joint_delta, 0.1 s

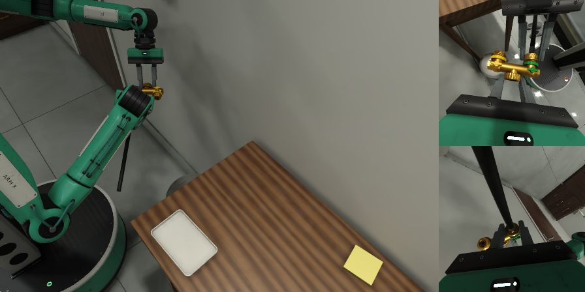R joints -1 18 -5 119 58 -83 -25, 476 -146 121, 26 71 -66, -76 57 31, 30. L joints 58 7 -70 73 -96 83 -69, 548 -113 125, -34 -39 -86, -79 61 3, 33. Torso joints 705. Camera 183 -947 891, 39 48 -78, 77 -63 0

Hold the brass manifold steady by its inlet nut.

R516485524461570457540486 L499501500503498498502485
